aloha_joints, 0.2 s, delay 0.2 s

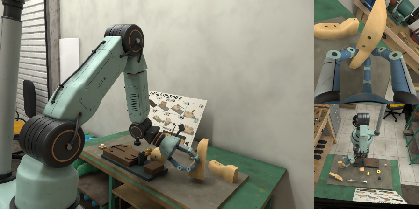R joints -8 30 129 -97 64 -104, 435 -160 89, 33 -84 -42, -93 -36 -2, 28, tips 0 -30 147, 17 12 144, -12 10 145. Torso joints 283. Base. Camera -269 -555 465, 75 64 -20, 66 -75 5
[-0.137, 0.530, 2.245, -1.701, 1.112, -1.812, 0.20, 0.000, -0.030, 0.147, 0.017, 0.012, 0.144, -0.012, 0.010, 0.145, 0.283, 0.000, 0.000, 0.000]

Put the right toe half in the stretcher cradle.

[-0.220, 0.417, 2.197, -1.444, 1.066, -1.600, 0.09, 0.000, -0.015, 0.142, 0.017, 0.005, 0.143, -0.010, -0.002, 0.141, 0.283, 0.000, 0.000, 0.000]
